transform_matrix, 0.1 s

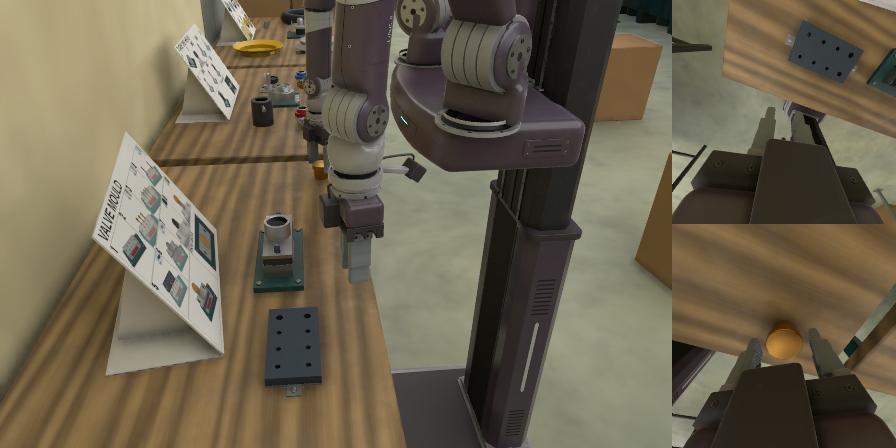R 282 -399 43, 0 0 -100, 50 -87 0, 68. L 269 352 221, 0 -1 -100, 17 -99 1, 26. Base. Camera 337 967 658, -6 -86 -51, -100 8 -2
right matrix: 0.869 0.495 0.000 0.282 0.495 -0.869 -0.001 -0.399 0.000 0.001 -1.000 0.043; gripper: 0.068
left matrix: 0.986 0.169 0.001 0.269 0.169 -0.986 -0.005 0.352 0.000 0.005 -1.000 0.221; gripper: 0.026
base: 0.000 0.000 0.000

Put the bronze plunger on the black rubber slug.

right matrix: 0.869 0.495 0.002 0.282 0.495 -0.869 -0.002 -0.400 0.001 0.003 -1.000 0.037
left matrix: 0.986 0.169 0.000 0.269 0.169 -0.986 -0.005 0.352 -0.001 0.005 -1.000 0.221
